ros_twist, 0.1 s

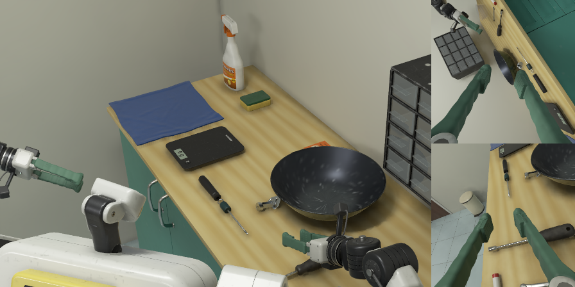R 556 -255 153, 55 73 -41, 70 -67 -26, 36. L 534 318 237, 18 -91 -37, 45 41 -80, 40. Camera -717 -576 1310, 77 31 -55, 33 -94 -7

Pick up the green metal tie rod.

right_twist: {linear: {x: 0.068, y: 0.071, z: -0.045}, angular: {x: -0.09, y: -0.02, z: 0.01}}
right_gripper: {position: 0.036}
left_twist: {linear: {x: 0.000, y: 0.000, z: -0.005}, angular: {x: -0.17, y: 0.75, z: 0.35}}
left_gripper: {position: 0.040}
